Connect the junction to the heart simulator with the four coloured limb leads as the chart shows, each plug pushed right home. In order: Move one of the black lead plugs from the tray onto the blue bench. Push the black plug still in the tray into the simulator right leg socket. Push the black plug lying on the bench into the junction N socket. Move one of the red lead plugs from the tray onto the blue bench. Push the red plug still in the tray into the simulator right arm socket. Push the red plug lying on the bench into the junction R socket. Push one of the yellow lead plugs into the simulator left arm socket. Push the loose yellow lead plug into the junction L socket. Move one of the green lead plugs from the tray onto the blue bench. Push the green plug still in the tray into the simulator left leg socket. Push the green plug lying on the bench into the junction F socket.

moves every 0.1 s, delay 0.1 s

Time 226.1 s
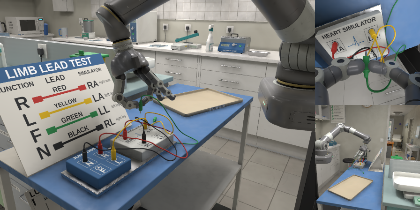C519 R490566444527595486584484551005t500483658i530594676m500511660r470602674e545468396

R524496494486518502500
R515505495491512501500
R508513497495506500500t500513492m500479486e495505500
R503516499498502500500t500510494i500498501m500484490r500505497
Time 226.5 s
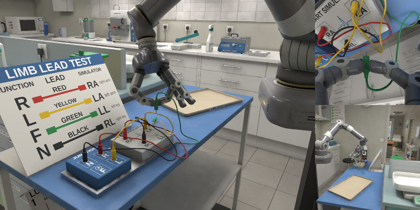C519 R501565441516590460596495527005t500483658i530594676m500511660r470602674e549460401

R501513500t500507496i500497501m500489493r500504497
R500506501i500499500r500505497
hold
Ri500502499
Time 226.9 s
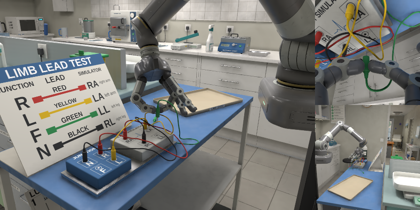C519 R502570440515589458597496526005t500483658i530592677m500511660r470602674e546463401

hold
R500503499
R498509497498501499500
R496514496497501499500
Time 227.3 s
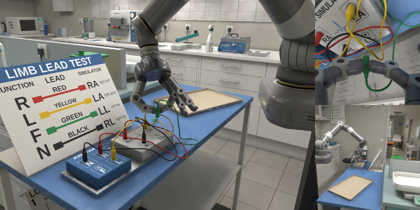C519 R502570440515589458597496526005t500483658i530593676m500511660r470607671e546464401

R495516496497500499500
R497515497498500499500
R500515499
R501513502
